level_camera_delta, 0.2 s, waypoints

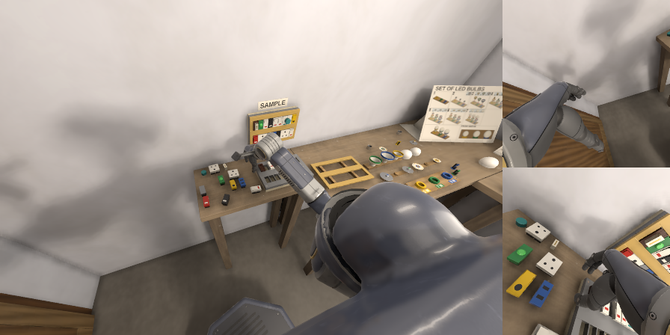R 0 515 539, -2 99 10, -34 -10 93, 51, tips 15 14 124, 24 80 125, 6 80 126, -10 40 66, -21 39 59. L -467 271 30, 0 100 0, 57 0 -82, 96, tips 15 12 123, 21 -106 124, 4 -106 125, -13 -107 122, -28 -104 102. Base. Head -35 45. Camera 586, 0 70 71, 100 0 0

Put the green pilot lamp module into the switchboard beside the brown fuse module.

R454501485496498499501t500500500i500499500m500500500r500500500l501500500 L500500500 B500500500
